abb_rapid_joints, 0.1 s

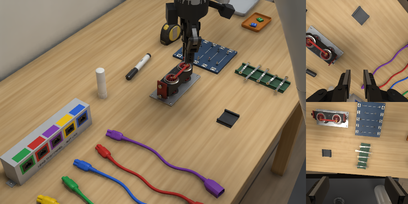R joints 5 17 -30 72 8 94 147, 435 -148 1143, 0 0 -100, 0 -100 0, 85. L joints 15 28 -23 76 11 79 104, 483 90 1027, -1 1 -100, -61 79 1, 21. Camera 151 824 1584, 37 -64 -67, -87 -50 0
T_ROB_R: MoveAbsJ [4.7,16.6,-30.4,71.6,8.4,94.0,146.5], vmax, fine, tool0;
T_ROB_R: g_MoveTo 85.3;
T_ROB_L: MoveAbsJ [15.3,27.6,-23.3,76.3,10.8,78.7,103.9], vmax, fine, tool0;
T_ROB_L: g_MoveTo 21.3;

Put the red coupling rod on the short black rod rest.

T_ROB_R: MoveAbsJ [4.7,16.6,-30.4,71.6,8.3,93.9,146.6], vmax, fine, tool0;
T_ROB_L: MoveAbsJ [19.5,31.6,-20.8,73.0,11.2,77.4,93.4], vmax, fine, tool0;
